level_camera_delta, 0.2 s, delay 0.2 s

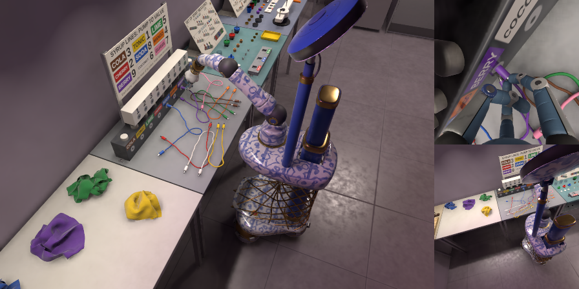R -216 1250 1628, -45 88 14, 84 47 -26, 16, tips 0 28 102, 9 7 145, -7 5 145. Base. Camera 2169, -1 74 67, 100 1 0

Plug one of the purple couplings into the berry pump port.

R503502499500500500499i501503500m502503499 B500500500
